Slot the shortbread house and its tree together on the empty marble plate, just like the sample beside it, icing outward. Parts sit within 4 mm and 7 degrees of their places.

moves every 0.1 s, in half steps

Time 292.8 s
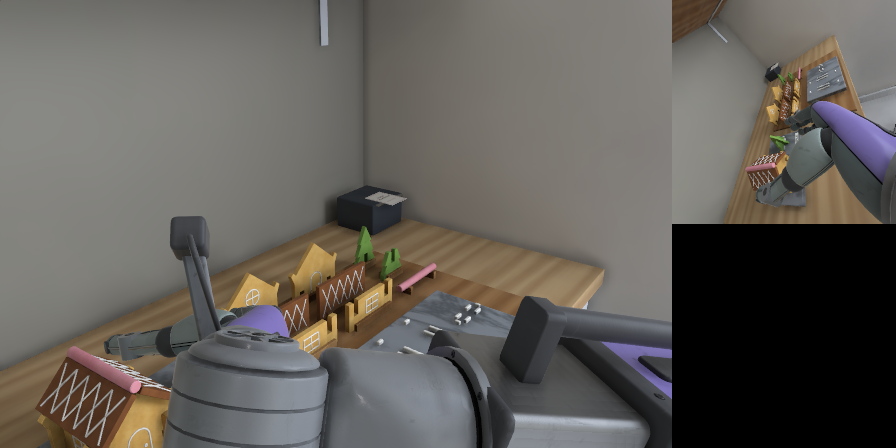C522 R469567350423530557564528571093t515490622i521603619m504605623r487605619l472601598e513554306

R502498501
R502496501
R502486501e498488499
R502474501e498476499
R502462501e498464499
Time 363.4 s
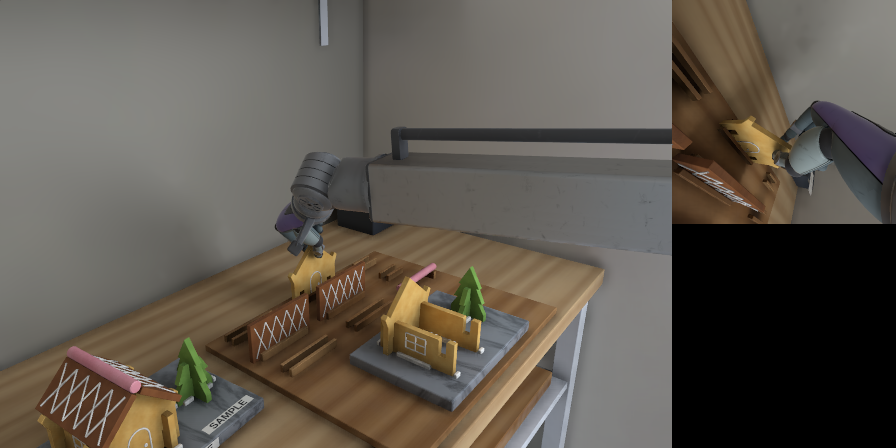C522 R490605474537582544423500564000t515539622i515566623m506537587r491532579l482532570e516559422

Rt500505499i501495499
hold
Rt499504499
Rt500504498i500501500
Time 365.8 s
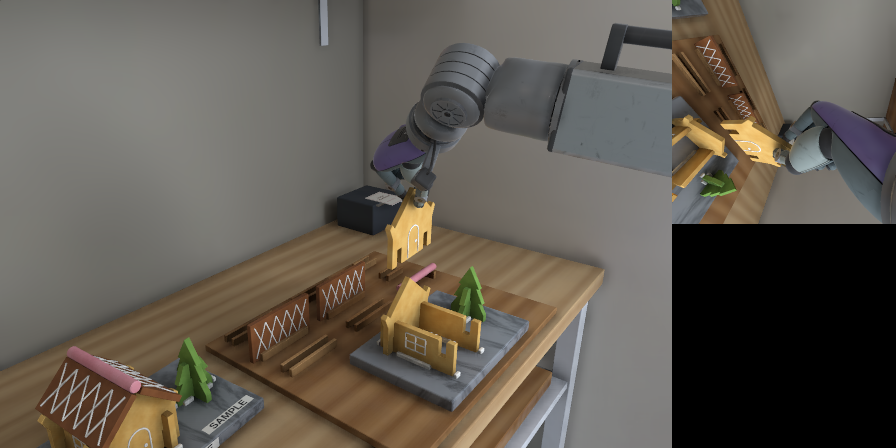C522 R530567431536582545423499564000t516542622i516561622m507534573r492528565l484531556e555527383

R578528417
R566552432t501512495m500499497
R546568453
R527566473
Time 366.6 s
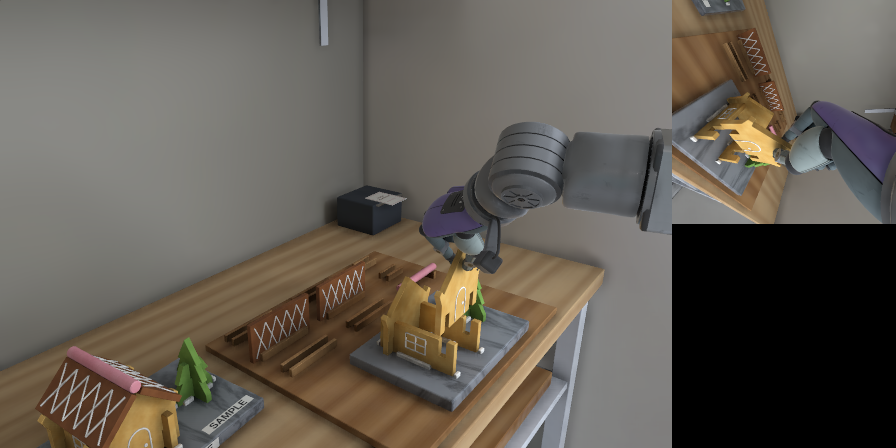C522 R542584417537582544423500564000t516542622i516561622m507533571r492528565l484531556e569541368

R503498500498500499500
hold
hold
R504512501496502502500
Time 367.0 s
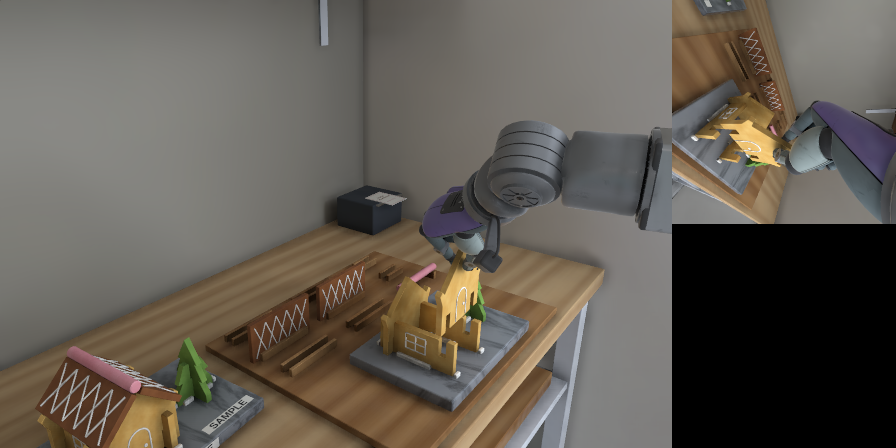C522 R542584417537582544424501564000t516542622i516561622m507533571r492528565l484531556e569541368

R507528501496504502500
R504536501496504502500
R503538500
R503534500
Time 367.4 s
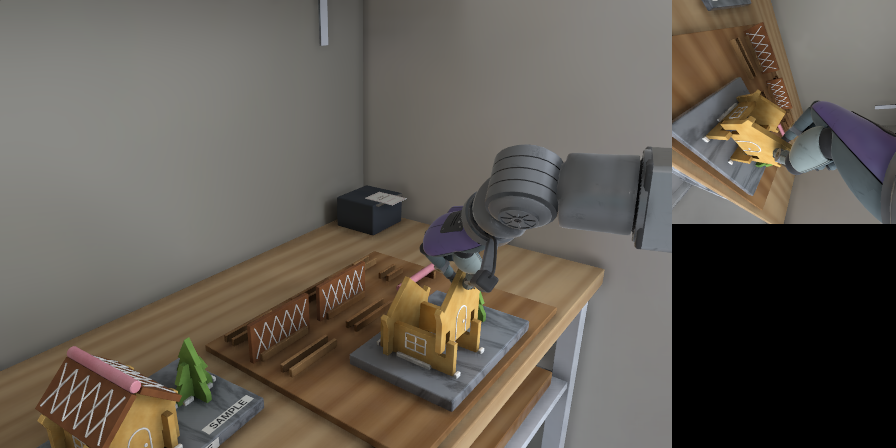C522 R543591417537583541425501566000t516542622i516561622m507533571r492528565l484531556e569546369

R503530500
R502528501
R502528501
R503524500
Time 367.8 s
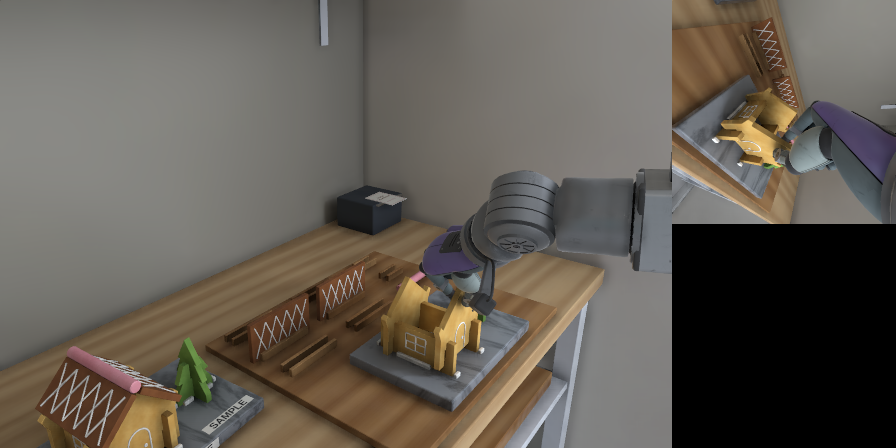C522 R543598417537583541425501566000t516542622i516561622m507533571r492528565l484531556e569551369

R503520500
R503512500
hold
hold
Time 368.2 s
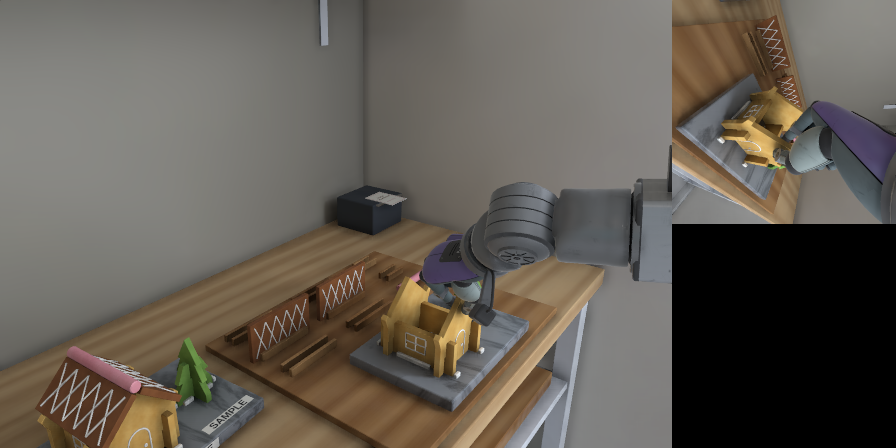C522 R543601417537583541425501566000t516542622i516561622m507533570r492528565l484531556e569553369

R502500501t501509497i501494499
Rt500503499i500498500m500500499r500500499
Rt500499500i500501500m500500501r499500500l499500500
R503496500m500499500r500500499l500500499
R502494501t500499500i500501500m500500499r500500499l501500500
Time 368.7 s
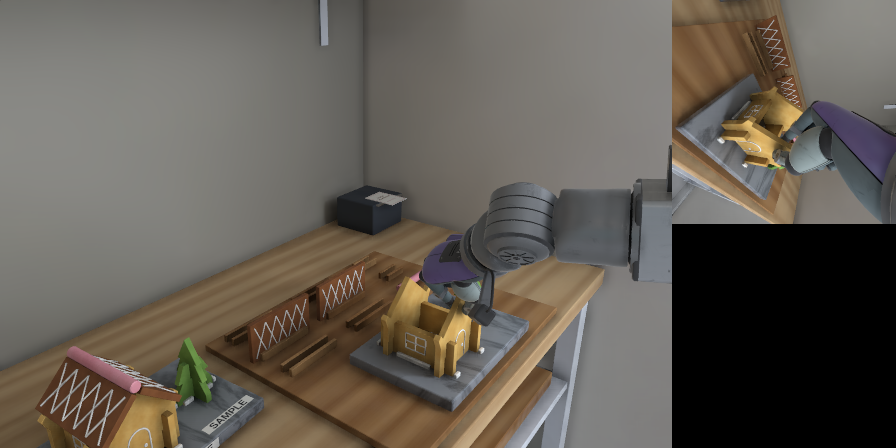C522 R543601417537583541425501566000t516540623i516562622m507533571r492528565l483531555e569553369

R502490501i500501500m500500499r501500500l501500500
R502472501t500497499i499503500
R499454502499500502500t500492500i499506501m500500504r500500503l499500504
R481454508491500508500t500489500i500507501m500501506r499499505l500499507
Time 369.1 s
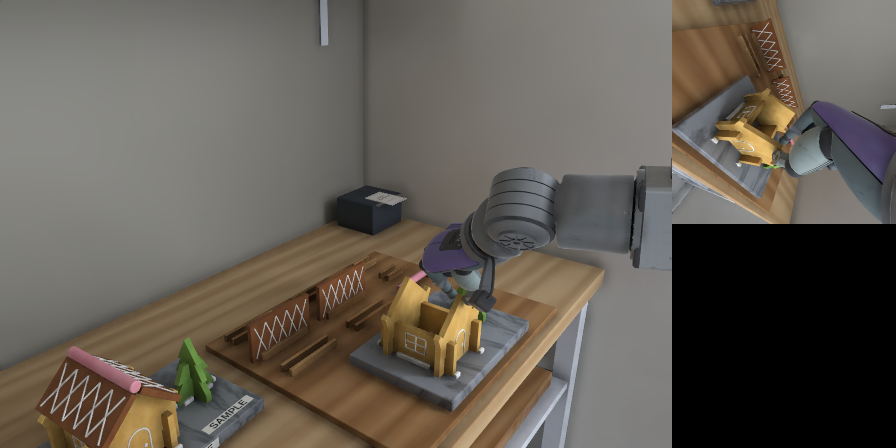C522 R542596417537584541425501566000t516537622i515565623m507533571r493528566l483531556e569549369

R462466515480500518500i500504500m500502511r499502508l499500508
R439484525474500523500i500501500m500501506r499501506
R422498532471500526500i500499500m500501503r500501504l499503506
R411508533473500527500i500498500m499501506r500501503l500502507
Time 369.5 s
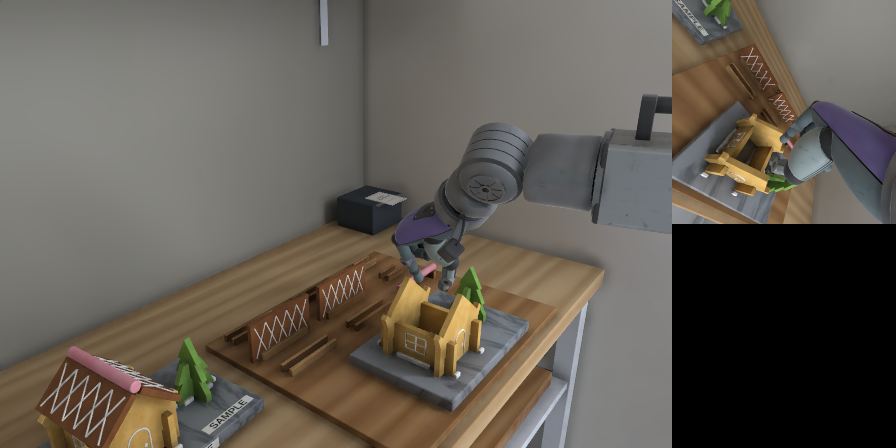C522 R530592421525593526425502566008t516529622i515569623m507534580r491529573l482531564e563543380

R408514533472500528500r500501503l500501503
R405518534470500527500m499502506l500501502
R403522537470500527500m500501503r500501502l500500502
R404524535472500528500
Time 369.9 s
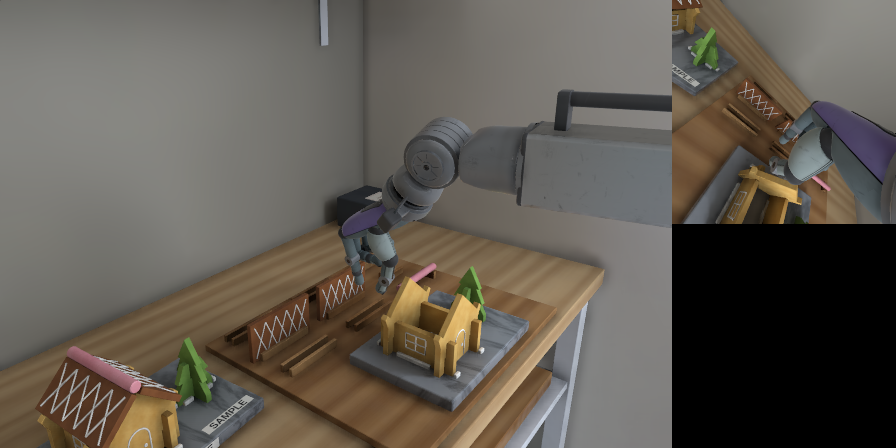C522 R509596427507600505425502566008t516528622i515567623m506536586r492530577l482533568e550544395

R404528535472500528500
R405530534472500528500l500500502
R412530532472500528500
R425528529473500527500
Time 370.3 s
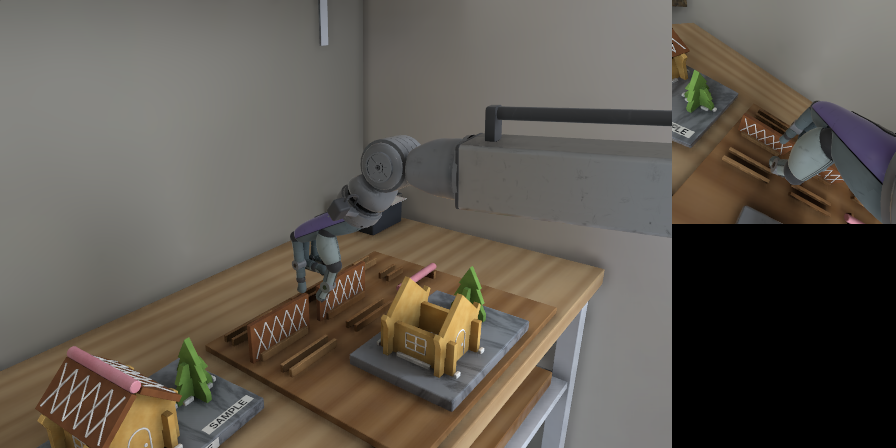C522 R489602433488598485424501565008t516528622i515567623m506536587r492531578l482532570e539551411

R440528523475500524500
R465520515483500517500
R484512507490500512500
hold
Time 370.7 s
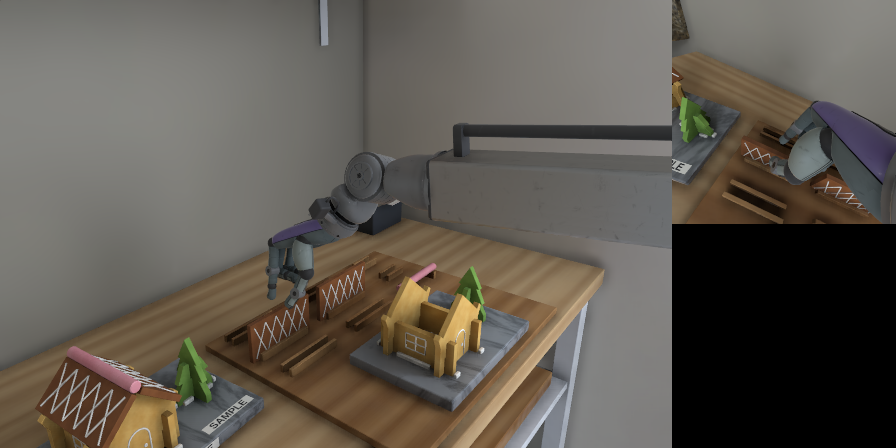C522 R479606436476593472424500565008t516528622i515567623m506536587r492531578l482532570e534558419

hold
R503500500
hold
hold
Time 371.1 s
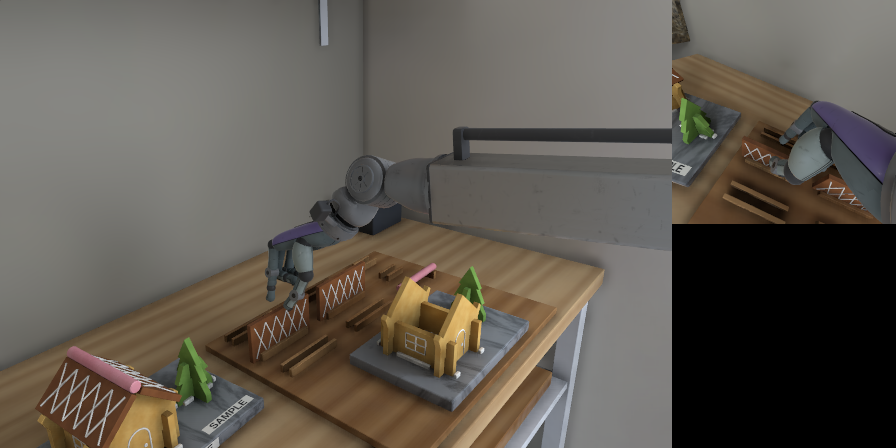C522 R479607436475593472424500565008t516528622i515567623m506536587r492531578l482532570e535559420

hold
R504510498t499505499i500496499
R504524498t499506499i500494499
R504528498i500497500
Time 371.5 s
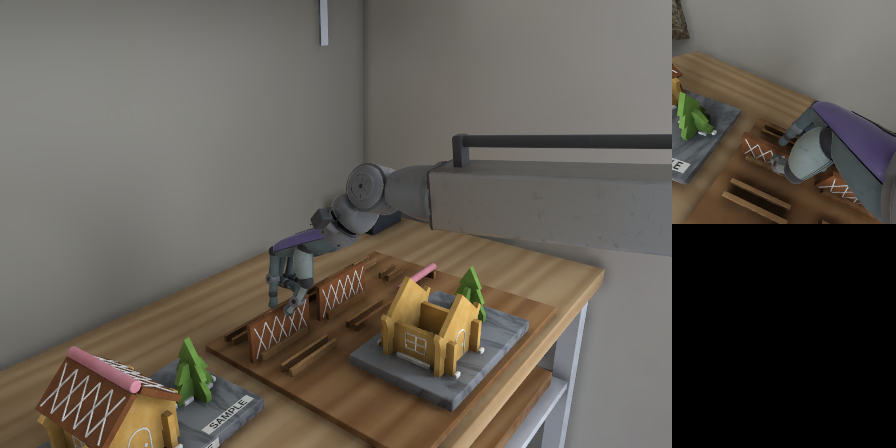C522 R479610436475593472424500565002t515533622i516563622m506536587r492531578l482532570e535561419

R503520500t500504500i500501500
R503512500t500503500i500501500
Rt500503500i500497499
R503500500t500503500i500497499
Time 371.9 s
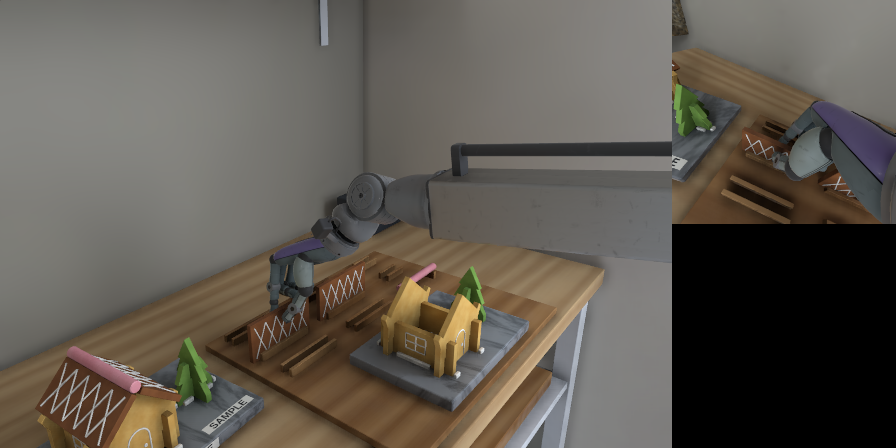C522 R479613436475593472424500565000t515536622i516562622m506536587r492531578l482532570e535564419

R503500500t500504500i500501500
R503502500i499504501
Rt500504500i499505501
Rt500504500i500502500
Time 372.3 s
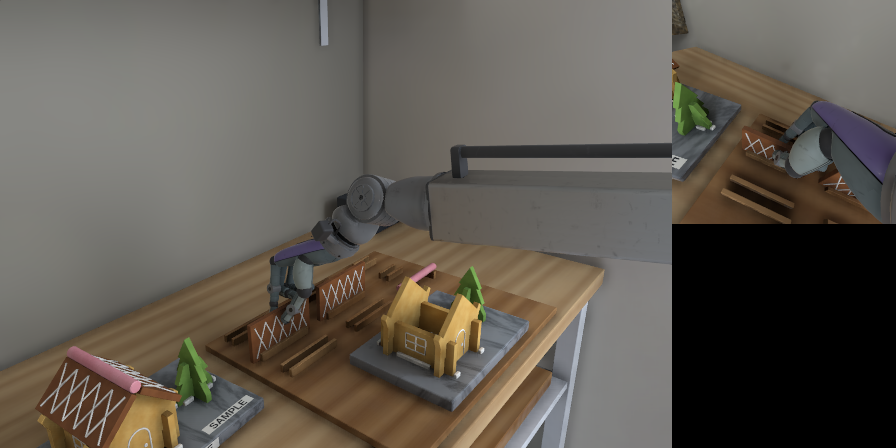C522 R479614436475593472424500565000t515539622i515565623m506536587r492531578l482532570e535565419

R501498498t500504500i500498500
Rt500505500
Ri500499500
Ri500498500
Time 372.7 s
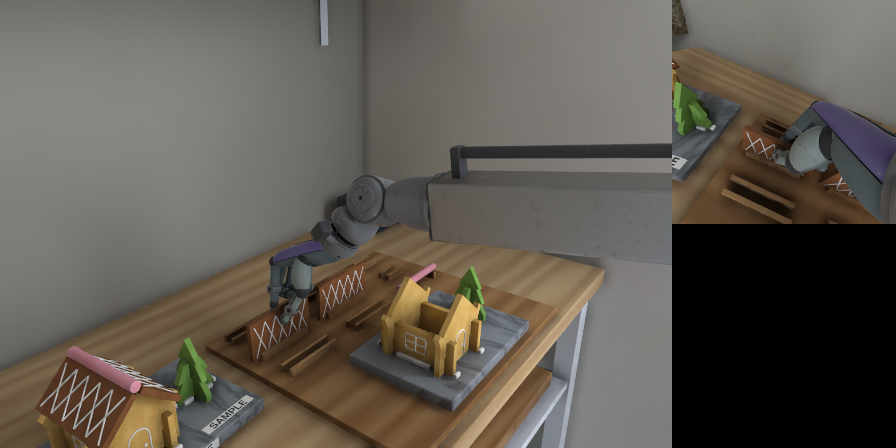C522 R479614436475593472424500565000t515540623i516563622m506537588r492531578l482532570e535565419

Ri501496500
Ri501495499
Ri501495499
Rt500506497i500498499m500499499
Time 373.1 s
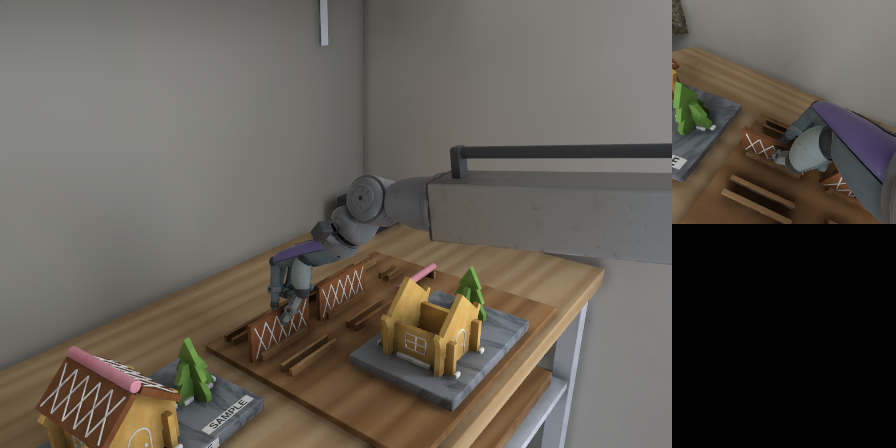C522 R479614436475593472424500565000t515539624i516560622m506537588r492531578l482532570e535565419

Rt501512495i501494499m500498496r500499497l501500498
Rt501515494i501491498r500499496l502499496
Rt501513495m500498496r500499496
Rm500498496r500499496l502499496
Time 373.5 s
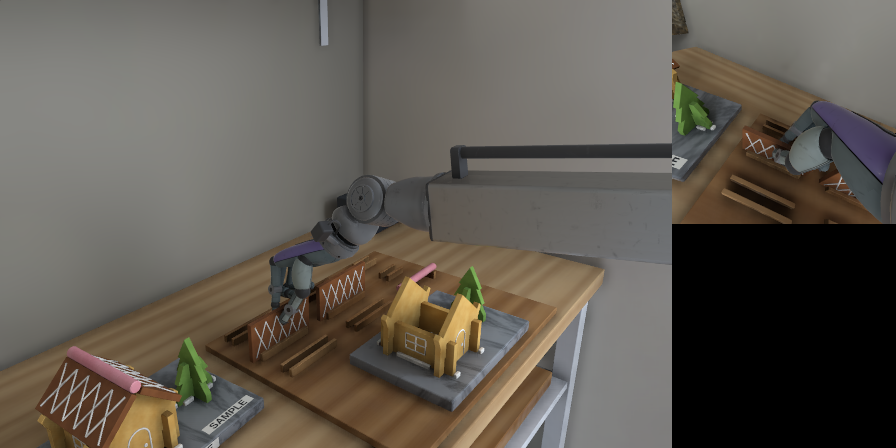C522 R479614436475593472424500565000t516541623i516559622m506537585r492530575l483531567e535565419

Rt501513495m501498496r500499496l501499496
Rm501498496r500499496l501499496
R503496500m500498496r500499496l501499496
R503490500m500498496r500499496l501500497
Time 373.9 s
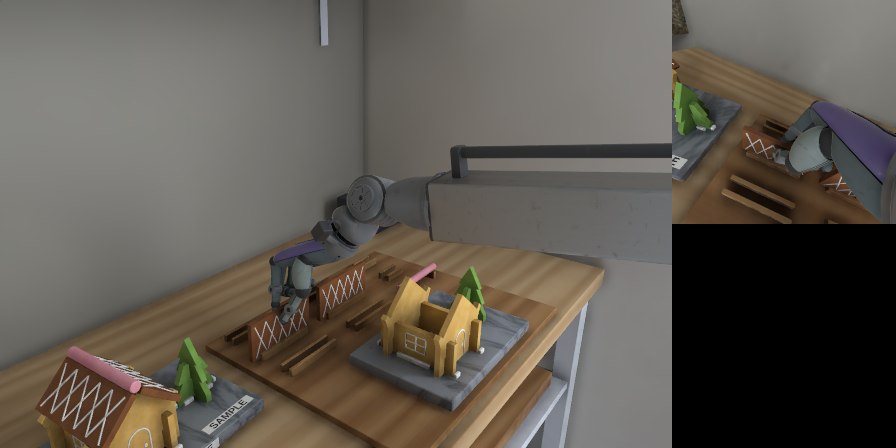C522 R479614436475593472424500565000t516541623i516559622m506536583r492529571l484530561e535565419

R504470501498504499500m500498496r500499496l500500497
R506448499497508497500m500499496r500499496
R515432497492518494500
R525426495489528491500m500499496r500500496l500501499
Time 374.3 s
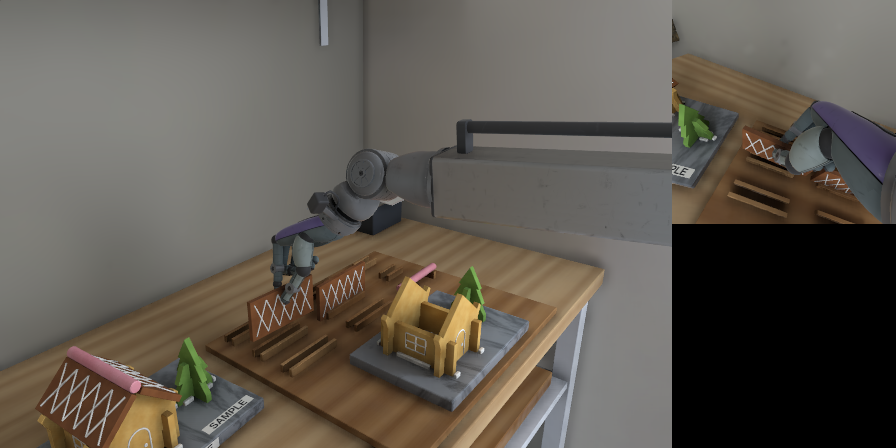C522 R481603436476592471431505572000t516541623i516559622m506535580r492528568l483530559e535556418

R535432492486534489500
R540442492485534487500m501499496l500501499
R546450491483536489500m501499496r500500497
R547456490483536489500
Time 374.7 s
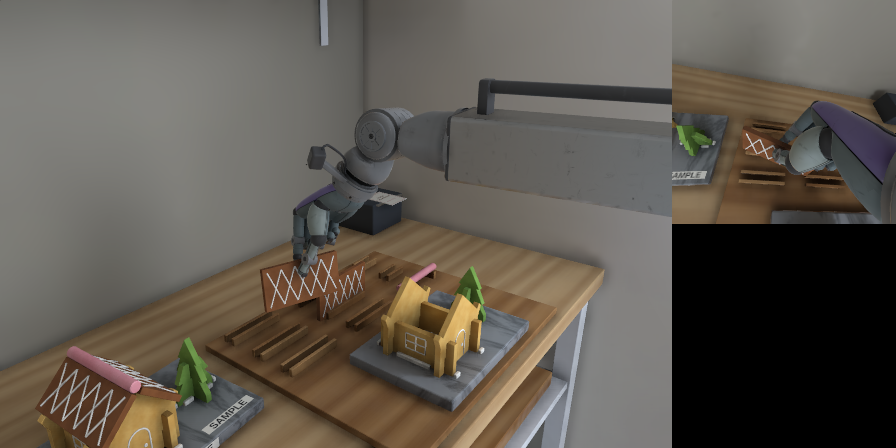C522 R489591434475591467452518586000t516541623i516559622m507535576r492528565l483531557e538543413

R549462488484534492500m500499496r500501498
R550466489482534493500
R552470491482536493500i501491498m500499496l501500500
R551474488479536494500
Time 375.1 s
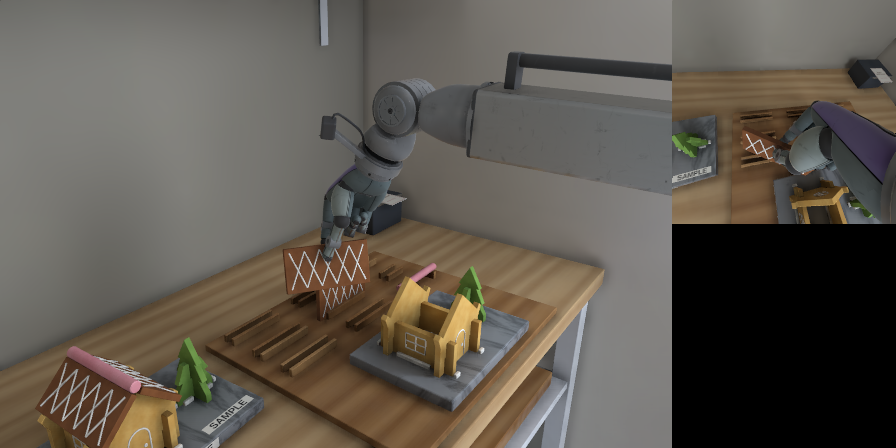C522 R499585431470588463476531592000t515541623i516559622m507534573r492529564l483531557e543535410

R551476488481536495500
R553478489480534496500m500499497
R553484489481534498500
R553486486480534499500
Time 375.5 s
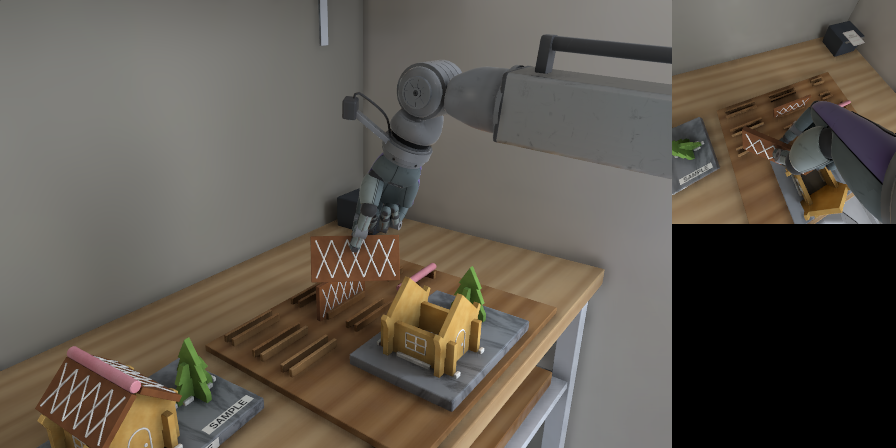C522 R509581429462583459500544590000t515541623i516559622m507533571r493529564l483531556e550531408

R553488486480534499500
R551492488480534502500
R551496488480534502500
R551500488481534505500
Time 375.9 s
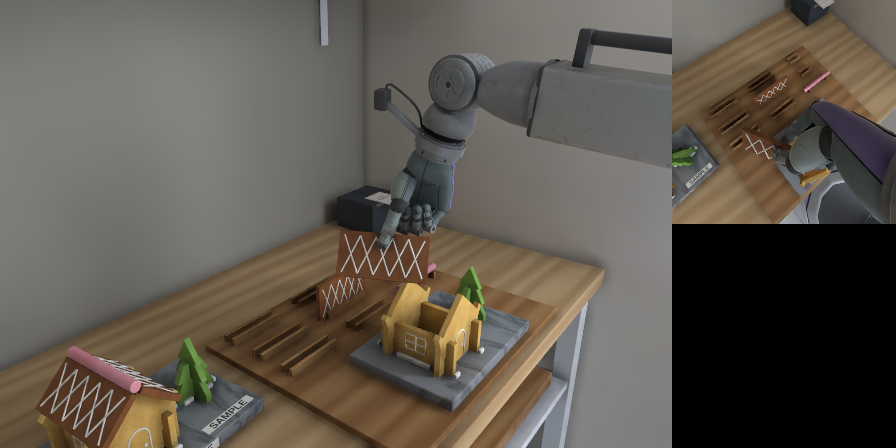C522 R519580426450576459521556580000t515541623i516559622m507533571r493529564l483531556e559529406

R550504486481534505500
R550508486482536506500
R547516487482536506500
R544524487484534507500
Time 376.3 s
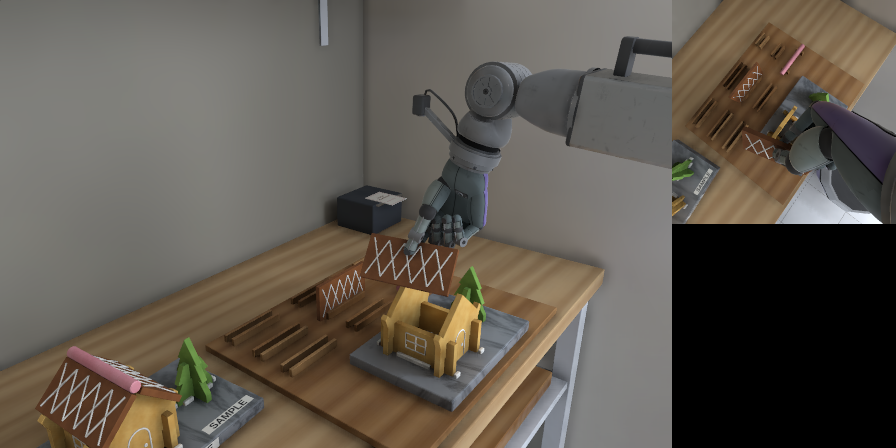C522 R528582423437569464536567565000t515541623i516559622m507533571r493529564l483531556e569531404

R537534489485532509500
R530540491487528510500
R519540495491520505500
R510532498495512503500
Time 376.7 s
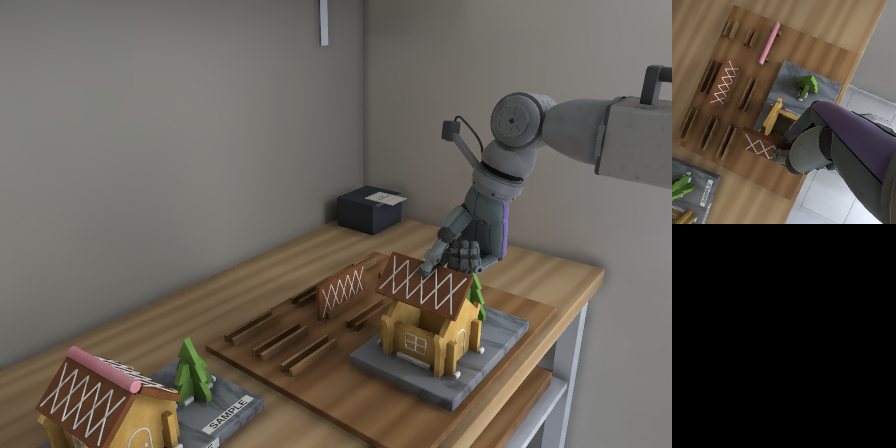C522 R532589422428562471543574552000t515541623i516559622m507533571r493529564l483531556e577539402

R503518500
R503504500
hold
hold
hold
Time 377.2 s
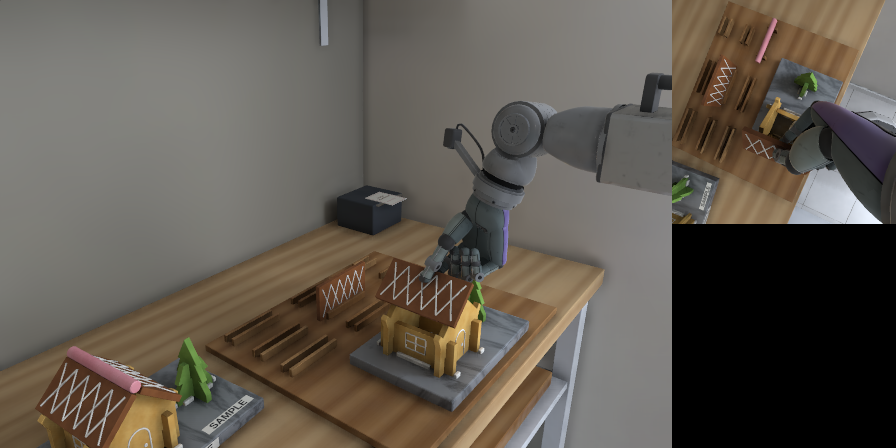C522 R533592422427562472543574551000t515541623i516559622m507533571r493529564l483531556e578541401

R502510501494502501500
R503524500492504501500
R503526500492502501500
R504520501
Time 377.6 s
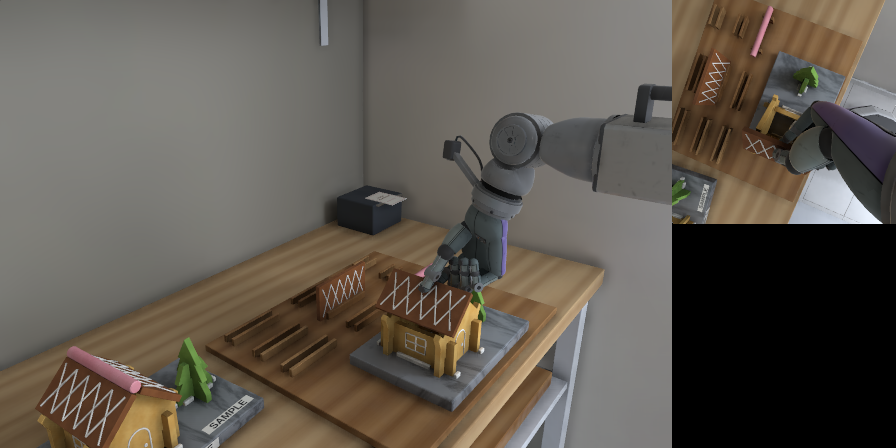C522 R533596422426560470544577547000t515541623i516559622m507533571r493529564l483531556e578544403

R503510503497500500500
hold
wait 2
R501500498t501506498i501496499
Rt499500500i500499500m500500501r500500501
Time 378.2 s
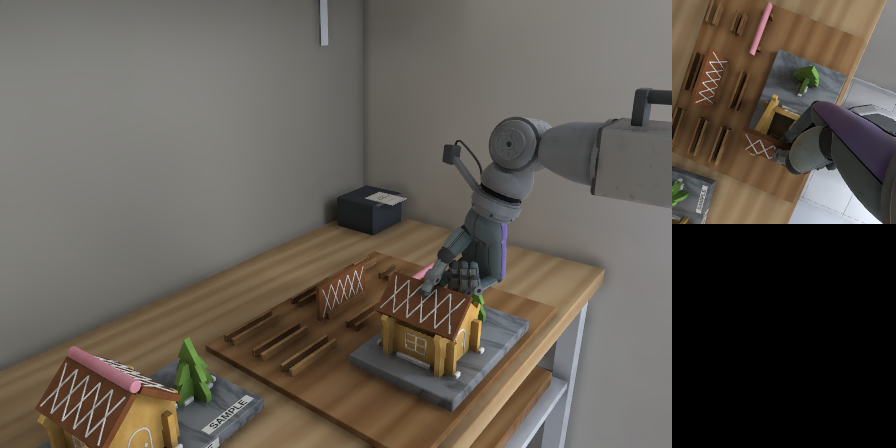C522 R533597422426560470544577546000t515541623i516559622m507533571r493529564l483531556e578546404

Rt500499500i500501500m500500501r500500501
R503496500m500500499r500500499
R504494501t501500499i500501500m500500499r500500499
R506492505t501499499i500501500
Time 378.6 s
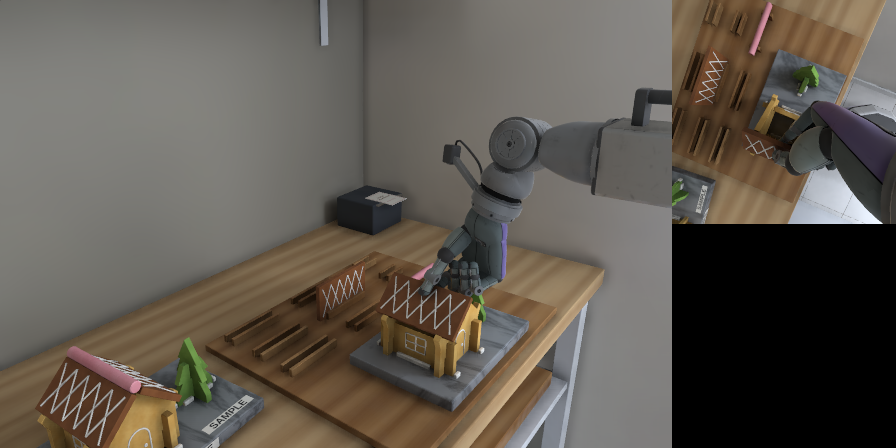C522 R533597422426560470544577546000t515539623i516561622m507533571r493529565l483531557e578545404

R514480514t500495500i499505501m500500501r500500501l500500501
R519468524503498500500t500490500i499508501m500501503r499501505l500500502
R514464527508488494500t499490500i499508501m500500508r499501506l499500508
R502468523513478485500i500504500m500500510l500499508
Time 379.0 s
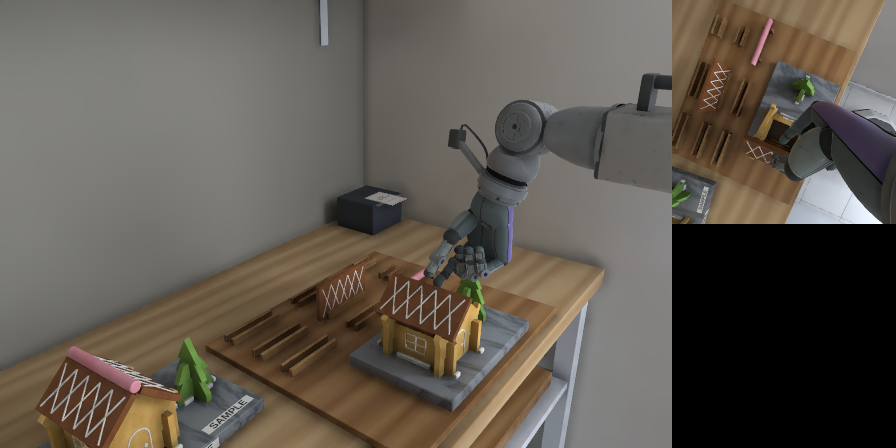C522 R536592426428562469543575549005t515531623i515568623m507534574r492529569l483531559e579541407

R491476521516472480500i499500500m500502510r500500506l499501509
R484482520516470480500i500498500m500502505r500500505l500501505
R479488519516470480500m499503504r500500504l500502505
R475490518516470480500m499501503r499501503
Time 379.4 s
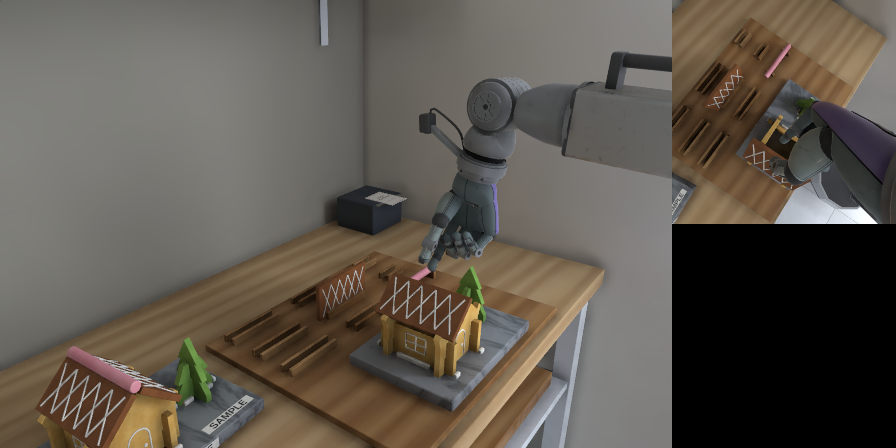C522 R534589430443573464542564564008t515528622i515568623m507535583r492530575l482531567e570536410

R475494518516470480500m500501503
R475496518516470480500l500501502
R473498517515472481500r500501501
R472500516517470483500m500500501
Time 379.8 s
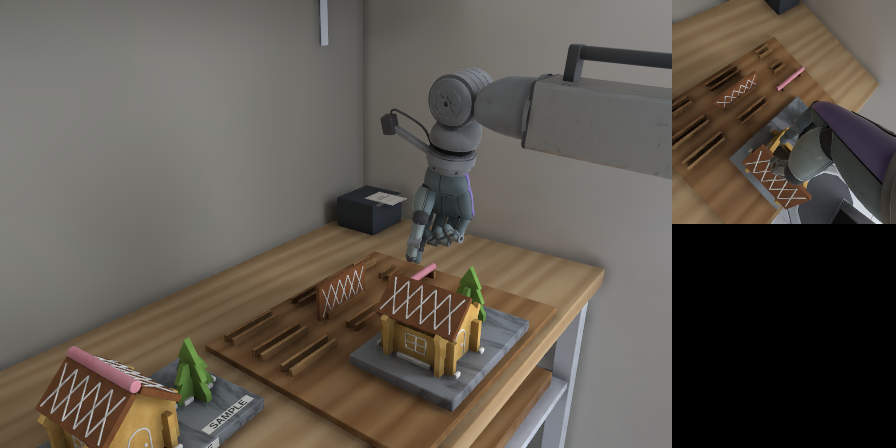C522 R528588434465586463534549580009t515528622i515567623m507536586r491531578l482532570e559534412

R472502516518470481500
R472502516516470480500
R470502514516472480500
R470504514516472480500
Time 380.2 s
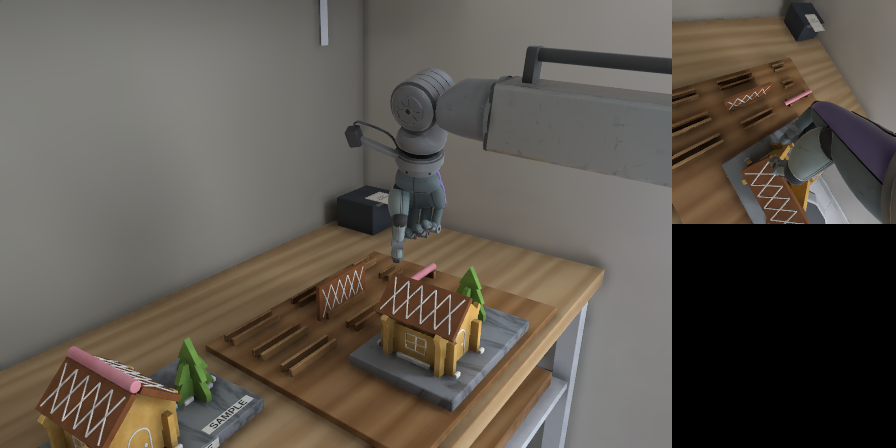C522 R522590437486594468521535591009t515528622i515567623m506536587r491531578l482533570e547534411

R470506514517470483500
R470506514517470483500
R470506514516472480500
R470508514516470480500
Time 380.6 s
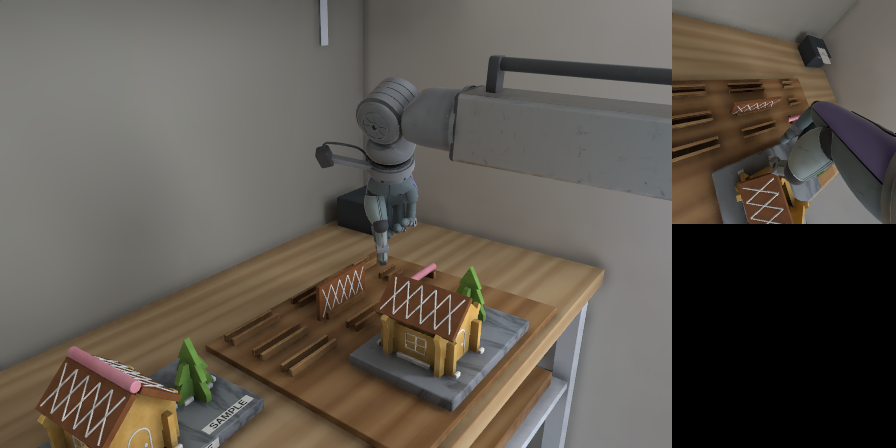C522 R517591441505597478505522597009t515528622i515567623m506536587r491531578l482533570e537537410

R469510513516470480500
R471510513517470483500
R471510510517470483500
R473510511518472481500
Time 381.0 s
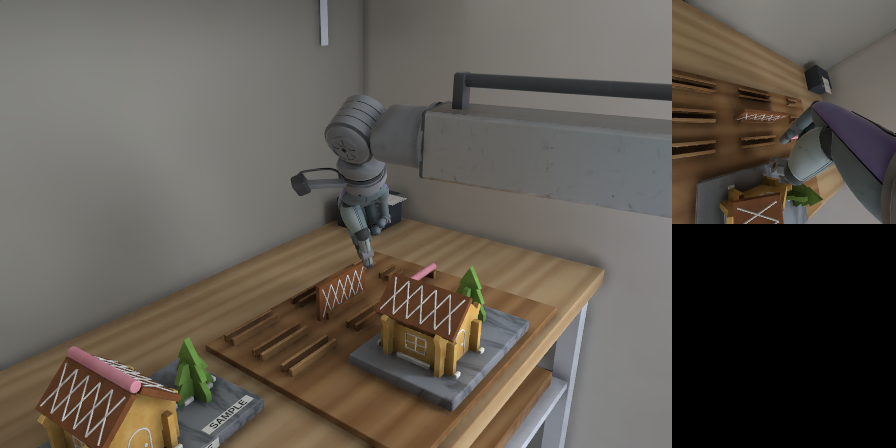C522 R510594444522597492485511598009t515528622i515567623m506536587r491531578l482533570e528541408

R471512513516472480500
R470512512516470480500
R473514511515470481500
R474514510517470483500
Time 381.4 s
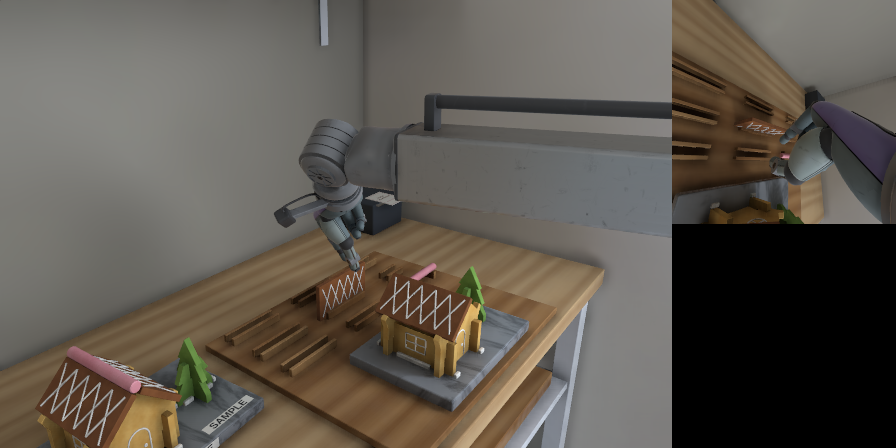C522 R504597447536593510466503594009t515528622i515567623m506536587r491531578l482533570e521547405

R474516510517470483500
R474516510518470481500
R474516510516470480500
R477518509516470480500
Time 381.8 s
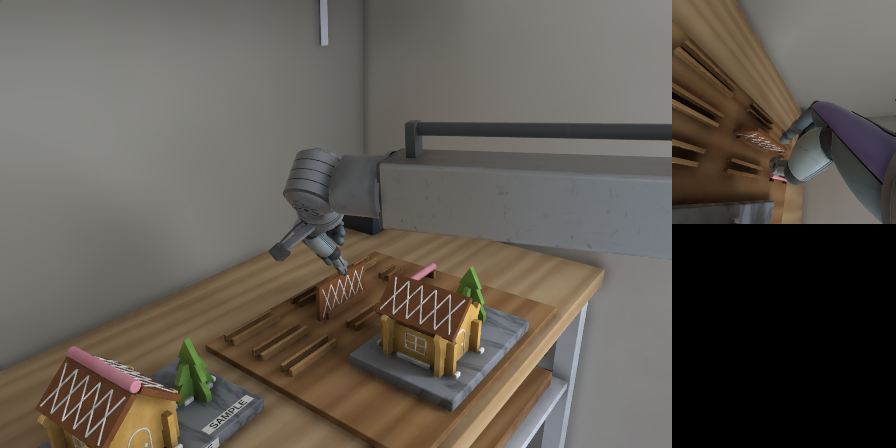C522 R499600450545585529447499585009t515528622i515567623m506536587r491531578l482533570e516554402

R478520508515470481500
R481520508517470483500
R485522506517472483500
R489520504513476485500
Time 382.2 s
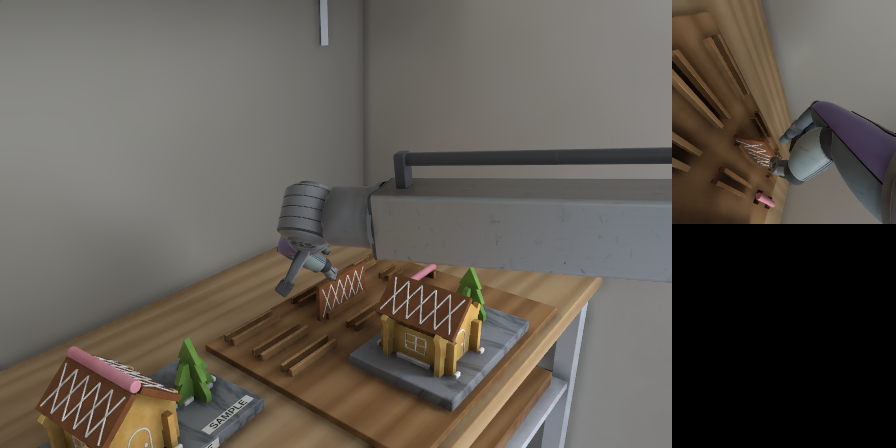C522 R494605452548574548430499572009t515528622i515567623m506536587r491531578l482533570e514562399

R494514501509484489500
R500510500505488494500
hold
R503500500
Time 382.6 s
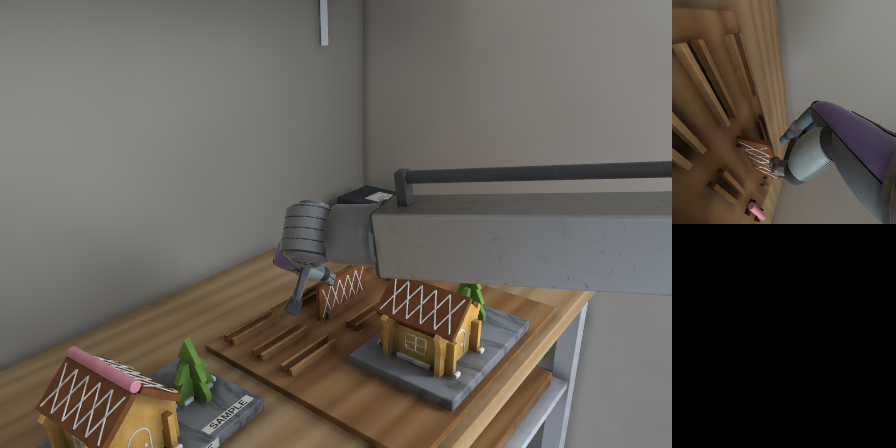C522 R493607453547569555424500565009t515528622i515567623m506536587r491531578l482533570e515566398

hold
hold
hold
R503516500503500500500t500505500i500496500
R502536501t500506499i500494499
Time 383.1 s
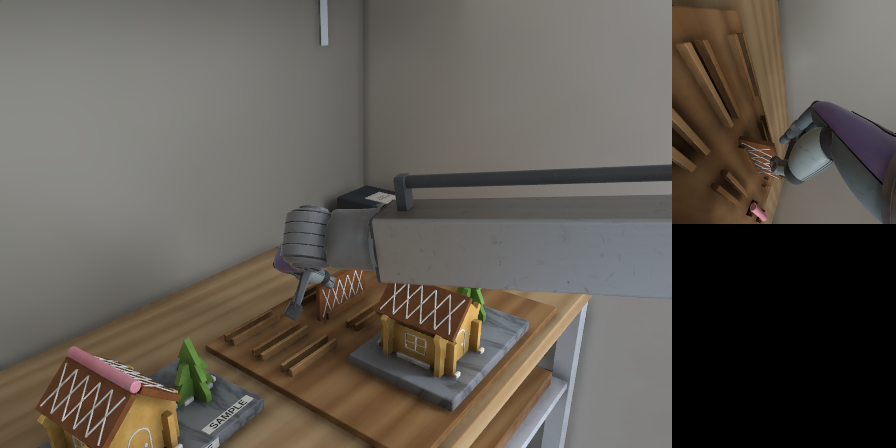C522 R493608453547568556424499565008t515529622i515566623m506536587r491531578l482533570e515567397

R502540501i501495499
R503530500t500505500i500496500
R504516498i500501500
R503508500t500503500i500502500
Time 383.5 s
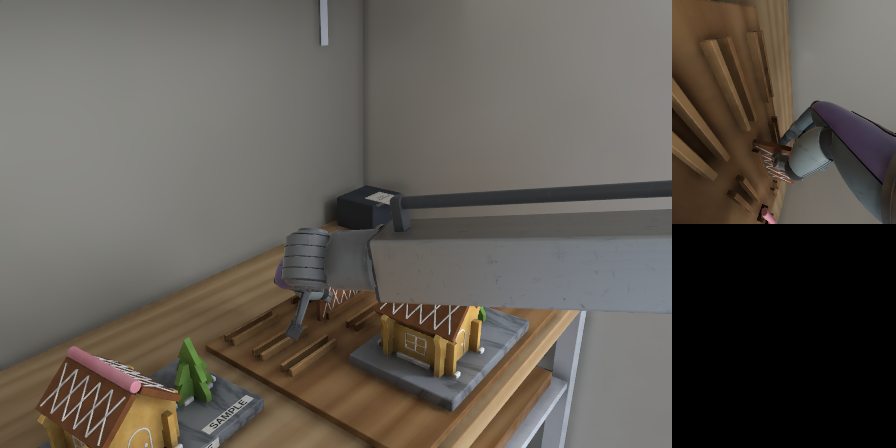C522 R493615453547568556424499565000t515536622i516562622m506536587r491531578l482533570e514573397

Rt500504500i500499500
R503502500t500505500i501496499
R503502500
Rt500505500i500497500
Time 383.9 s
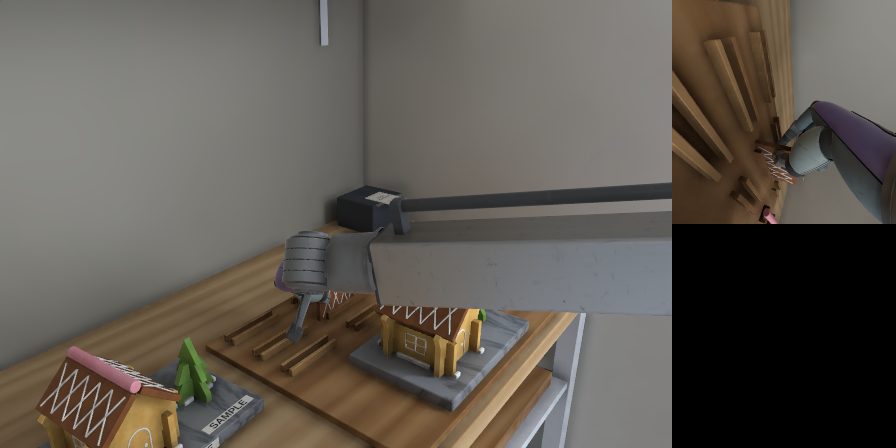C522 R493616453547568556424499565000t515539623i516560622m506537587r491531578l482533570e514574397

Rt501503498i499500500
Rt501509496i500494499m500499497r500499497l501499498
Rt502514493i502488497m500498496r500499496l501499496
Ri502487496m500498496r500499496l502499496
R503498500t501516494i502486496m500498496r500499496l502500496
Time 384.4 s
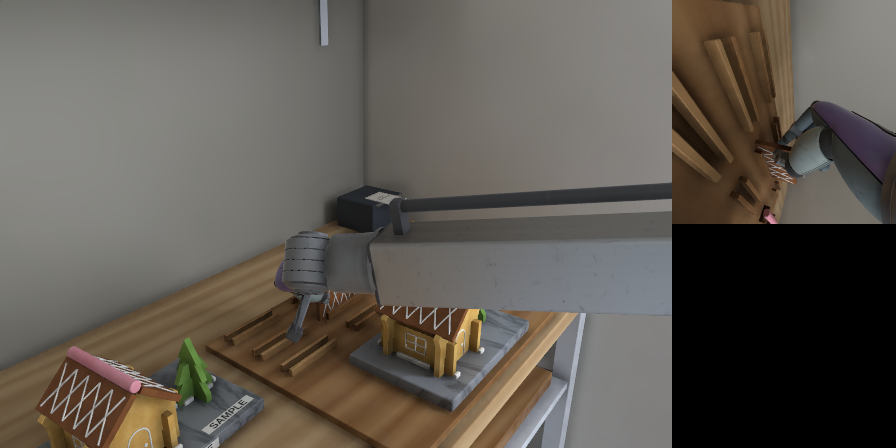C522 R493616453547568556424499565000t515540621i516558621m506536585r492530575l483531566e514574397

Rm500498496r500499496l502500496
Rm500498496r500499496l501499496
Rm500498496r500499496l501499496
R503496500t502517493m500498496r500499496l500499496
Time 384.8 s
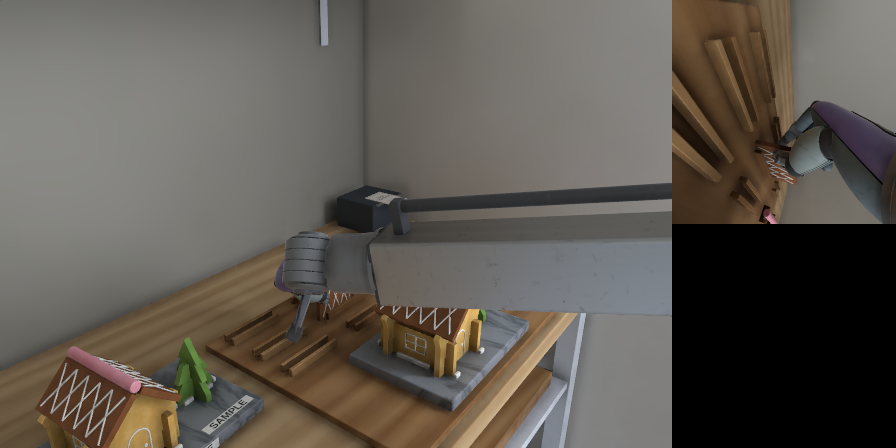C522 R493616453547568556424499565000t515540622i516557621m506535582r492529571l484531561e514574397

R503488500
R503474500m501499496r500499496l500500498
R503460500i502488496m501499496r500499496l500501498
R503450500
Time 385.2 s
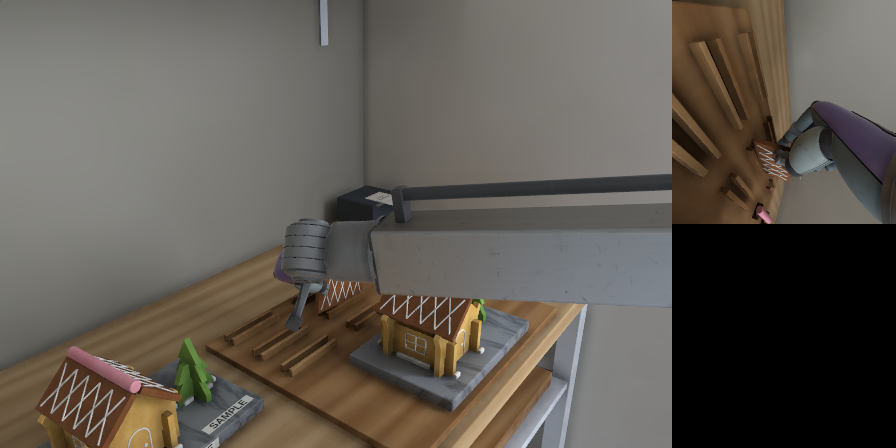C522 R493611453547568556424499565000t515540622i516558621m507534579r492528567l483531558e515571397

R503448500m500499496r500500497
R503454500
R502466501
Rt501515494i502486496m500499496r500501498
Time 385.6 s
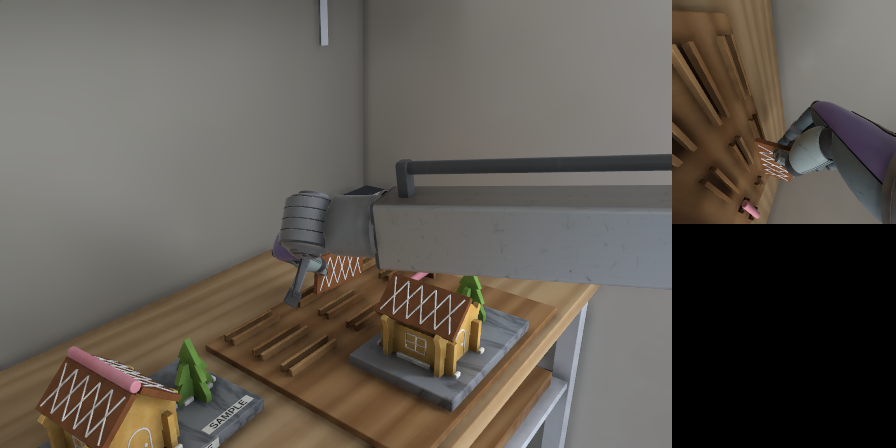C522 R493603453547568556424499565000t515541622i516559622m507534576r492528565l483531557e515563397

hold
Rm500499496r500501498
Rm500499496
B499500500
